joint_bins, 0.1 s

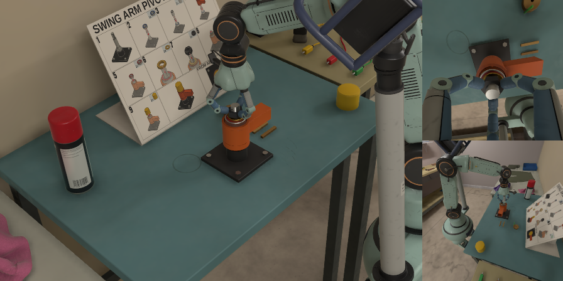R joints -28 3 97 -5 72 160, 379 185 153, 0 -1 -100, -66 -75 1, 30, tips 0 -24 131, 20 12 133, -19 12 133. Torso joints 247. Base. Camera -505 1112 1104, 56 -53 -63, -72 -70 -5

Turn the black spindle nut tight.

128 128 129 128 128 128 69 128 126 128 130 129 128 126 129 128 128 128 128 128
